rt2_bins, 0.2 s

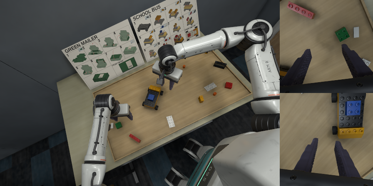R 456 -263 116, 0 0 -100, 100 9 0, 40. L 549 15 90, 0 0 -100, 78 63 0, 73. Base. Camera 270 26 811, 37 -22 -90, -78 -60 -17

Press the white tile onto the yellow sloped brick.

0 128 128 128 128 128 128 175 147 154 123 128 128 126 189 128 128 128
